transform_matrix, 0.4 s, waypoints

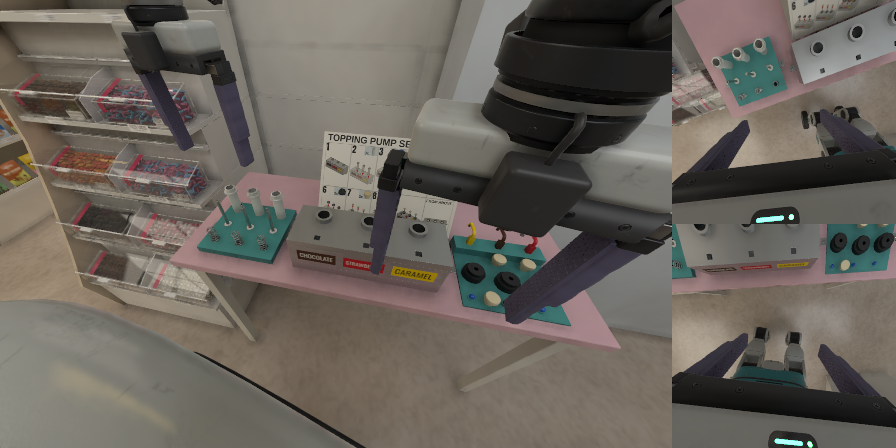R 304 -21 312, 0 0 -100, 0 -100 0, 128. L 395 375 342, 0 0 -100, 0 -100 0, 128. Base. Head 24 45. Camera 144 32 525, 65 28 -71, 40 -92 0
right matrix: 1.000 0.000 0.001 0.304 0.000 -1.000 0.001 -0.021 0.001 -0.001 -1.000 0.312; gripper: 0.128
left matrix: 1.000 0.001 0.003 0.395 0.001 -1.000 0.000 0.375 0.003 0.000 -1.000 0.342; gripper: 0.128
base: 0.000 0.000 0.000
head: 0.414 0.786

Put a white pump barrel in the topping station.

right matrix: 1.000 0.000 0.000 0.304 0.000 -1.000 0.001 -0.019 0.000 -0.001 -1.000 0.312
left matrix: 1.000 0.001 0.001 0.395 0.001 -1.000 0.000 0.375 0.001 0.000 -1.000 0.341
base: 0.106 0.009 0.162
